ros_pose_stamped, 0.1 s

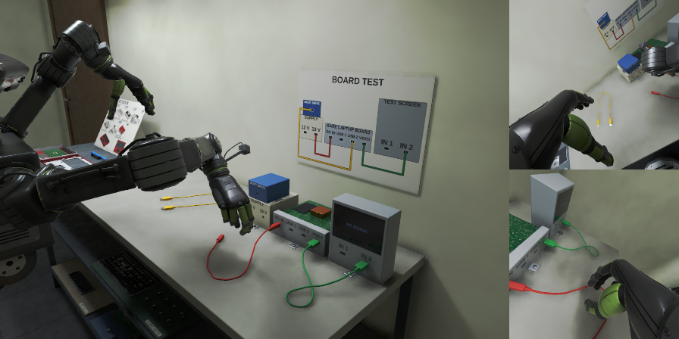R 472 -398 93, 12 -5 -99, -19 -98 2, 25, tips 15 27 125, 24 66 126, 6 67 125, -10 40 66, -21 39 60. L 354 -69 358, 0 0 -100, -100 0 0, 96, tips 15 12 123, 21 -106 124, 4 -106 125, -13 -107 122, -28 -104 102. Base. Camera -61 -1048 521, 63 71 -31, 75 -67 0
right_pose: {position: {x: 0.4724, y: -0.3976, z: 0.0928}, orientation: {x: 0.994, y: -0.092, z: 0.060, w: 0.018}}
right_gripper: {position: 0.0245}
right_thumb: {thumb_x: 0.0146, thumb_y: 0.0270, thumb_z: 0.1246}
right_index: {index_x: 0.0237, index_y: 0.0662, index_z: 0.1258}
right_middle: {middle_x: 0.0063, middle_y: 0.0669, middle_z: 0.1251}
right_ring: {ring_x: -0.0096, ring_y: 0.0400, ring_z: 0.0656}
right_little: {little_x: -0.0215, little_y: 0.0388, little_z: 0.0596}
left_pose: {position: {x: 0.3542, y: -0.0690, z: 0.3581}, orientation: {x: -0.707, y: 0.707, z: 0.001, w: 0.001}}
left_gripper: {position: 0.0960}
left_thumb: {thumb_x: 0.0150, thumb_y: 0.0120, thumb_z: 0.1231}
left_index: {index_x: 0.0211, index_y: -0.1056, index_z: 0.1242}
left_middle: {middle_x: 0.0040, middle_y: -0.1062, middle_z: 0.1253}
left_ring: {ring_x: -0.0126, ring_y: -0.1069, ring_z: 0.1215}
left_little: {little_x: -0.0282, little_y: -0.1044, little_z: 0.1022}
base: {forward: 0.0000, left: 0.0000, turn_left: 0.000}

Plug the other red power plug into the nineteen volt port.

right_pose: {position: {x: 0.4739, y: -0.3690, z: 0.0864}, orientation: {x: 0.998, y: -0.014, z: 0.062, w: 0.011}}
right_gripper: {position: 0.0244}
right_thumb: {thumb_x: 0.0148, thumb_y: 0.0269, thumb_z: 0.1246}
right_index: {index_x: 0.0237, index_y: 0.0663, index_z: 0.1258}
right_middle: {middle_x: 0.0063, middle_y: 0.0672, middle_z: 0.1251}
right_ring: {ring_x: -0.0096, ring_y: 0.0400, ring_z: 0.0648}
right_little: {little_x: -0.0213, little_y: 0.0388, little_z: 0.0597}
left_pose: {position: {x: 0.3548, y: -0.0681, z: 0.3581}, orientation: {x: -0.707, y: 0.707, z: 0.001, w: 0.000}}
base: {forward: 0.0000, left: -0.0003, turn_left: 0.000}
